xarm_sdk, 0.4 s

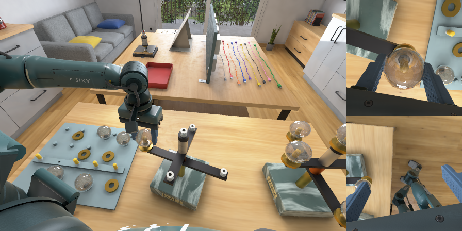R 330 -441 371, -1 -1 -100, -78 -62 1, 110. L 364 278 177, -1 0 -100, -21 98 0, 56. Base. Head 28 42. Camera 103 39 580, 66 35 -67, 47 -88 0
right.set_servo_cartesian([330.1, -440.6, 370.7, 179.2, 0.2, -51.7])
right.set_gripper_position(850)
left.set_servo_cartesian([364.3, 277.9, 176.8, 179.9, -0.5, -168.0])
left.set_gripper_position(429)
base.move(0.0, 0.0, 0.0)
head.move(27.9, 42.1)

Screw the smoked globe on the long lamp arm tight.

right.set_servo_cartesian([330.0, -440.6, 370.8, 179.2, 0.1, -51.7])
left.set_servo_cartesian([364.2, 277.9, 176.8, 180.1, -0.4, -196.0])
left.set_gripper_position(411)
base.move(0.1, -0.2, 0.0)
